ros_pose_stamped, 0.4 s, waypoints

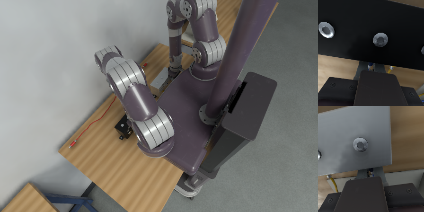R 278 -314 50, 0 0 -100, 0 -100 0, 16. L 279 92 50, -1 1 -100, -1 -100 -1, 16. Base. Camera -92 331 968, 33 -39 -86, -83 -55 -6
right_pose: {position: {x: 0.2783, y: -0.3143, z: 0.0498}, orientation: {x: -1.000, y: 0.002, z: -0.001, w: 0.001}}
right_gripper: {position: 0.0161}
left_pose: {position: {x: 0.2794, y: 0.0916, z: 0.0503}, orientation: {x: -1.000, y: 0.005, z: 0.007, w: 0.005}}
left_gripper: {position: 0.0161}
base: {forward: 0.0000, left: 0.0000, turn_left: 0.000}

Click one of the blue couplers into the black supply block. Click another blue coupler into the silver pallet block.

right_pose: {position: {x: 0.2870, y: -0.3142, z: 0.0500}, orientation: {x: -1.000, y: 0.000, z: -0.003, w: 0.000}}
right_gripper: {position: 0.0001}
left_pose: {position: {x: 0.2868, y: 0.0917, z: 0.0508}, orientation: {x: -1.000, y: 0.003, z: 0.005, w: 0.005}}
left_gripper: {position: 0.0001}
base: {forward: -0.0002, left: 0.0000, turn_left: -0.001}
